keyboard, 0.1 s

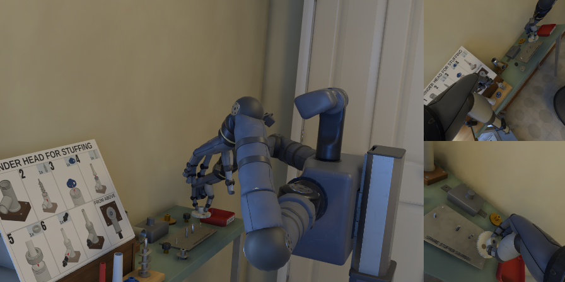R 1 578 1783, 0 100 0, -91 0 42, 9, tips 15 29 124, 16 61 126, 7 45 63, -10 41 57, -22 41 52. L 28 352 1277, 0 100 0, 71 0 -70, 96, tips 15 12 123, 21 -106 124, 4 -106 125, -13 -107 122, -28 -104 102. Base. Camera 669, 1 19 98, 100 -7 0

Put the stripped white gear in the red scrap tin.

R> d11 f4 w20 x9
